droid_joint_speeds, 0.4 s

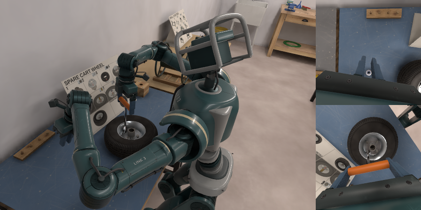R joints 105 7 -81 97 -74 98 -145, 354 54 221, 0 1 -100, -85 53 1, 100. L joints 93 71 -75 117 -98 96 34, 445 335 192, 32 9 -94, -16 -98 -14, 17. Torso joints 381. Base. Camera -83 836 844, 29 -78 -56, -91 -40 10

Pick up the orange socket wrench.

[-0.04, 0.01, -0.03, 0.03, -0.04, -0.03, 0.01, 0.18, 0.00, 0.00, 0.00, 0.00, 0.00, 0.00, 0.00, 0.84, 0.000, 0.000, 0.000, 0.000]
